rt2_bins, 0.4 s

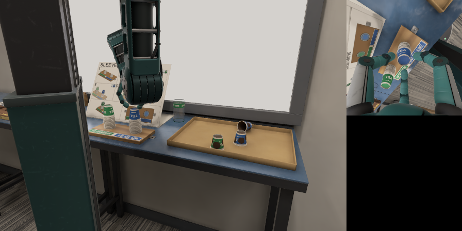R 105 306 133, 1 1 -100, -66 -75 -1, 48, tips 0 -32 152, 28 16 152, -28 16 152. Base. Camera -27 -532 356, 31 90 -31, 94 -33 -1

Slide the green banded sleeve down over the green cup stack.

0 178 117 131 125 132 72 136 128 123 128 132 130 128 124 130 128 128 128 128
